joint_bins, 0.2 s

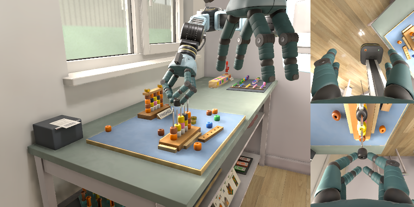R joints 104 64 -113 126 -104 46 113, 472 -138 168, 40 39 -83, -70 71 0, 17, tips 19 -16 131, 19 18 131, -19 9 128, -19 -9 128. L joints 114 48 -97 105 -72 97 -33, 446 185 289, 0 0 -100, 0 -100 0, 112, tips 19 66 131, 19 -66 131, -19 -66 131, -19 66 131. Torso joints 639. Base. Camera 684 526 337, -21 -94 -26, -97 23 -4

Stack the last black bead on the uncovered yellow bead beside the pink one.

124 127 126 127 123 125 129 6 128 128 128 128 128 128 128 128 128 128 128 128 128 128 128 128 128 128 128 255 128 128 128 128 128 128 128 128 128 128 128 128 128 128 128 128
